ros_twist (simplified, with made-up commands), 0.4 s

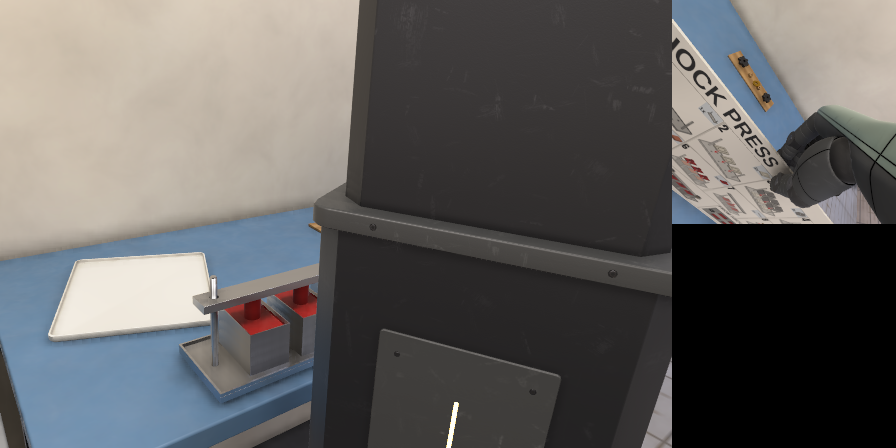R 614 42 299, 27 -31 -91, 49 86 -15, 0, tips 20 47 149, 30 63 149, 11 63 149, -13 52 68. Base. Camera -507 -19 448, 88 34 -33, 38 -92 6

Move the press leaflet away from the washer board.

twist: {linear: {x: 0.094, y: -0.104, z: 0.033}, angular: {x: -0.01, y: 0.00, z: 0.00}}
gripper: {position: 0.000}
thumb: {thumb_x: 0.000, thumb_y: 0.000, thumb_z: 0.000}
index: {index_x: 0.000, index_y: 0.000, index_z: 0.000}
middle: {middle_x: 0.000, middle_y: 0.000, middle_z: 0.000}
ring: {ring_x: 0.000, ring_y: 0.000, ring_z: 0.000}
cmd_vel: {linear: {x: 0.000, y: 0.000}, angular: {z: 0.000}}
